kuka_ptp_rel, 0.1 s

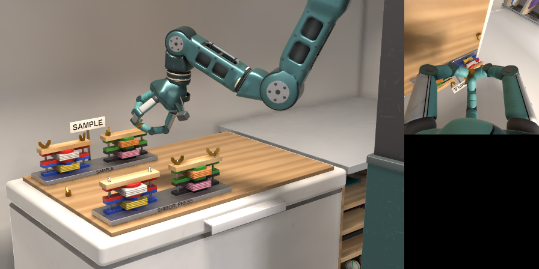R joints -28 18 102 -3 -112 -22, 510 253 182, 52 50 -69, 41 57 71, 9, tips 0 -16 137, 9 5 136, -10 6 136. Torso joints 824. Base. Camera -779 1239 618, 70 -66 -27, -69 -73 -1

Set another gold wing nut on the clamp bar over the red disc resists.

PTP_REL {A1 -1.41, A2 0.24, A3 -0.27, A4 -5.56, A5 -0.22, A6 -6.50}
GRIP(0.0)
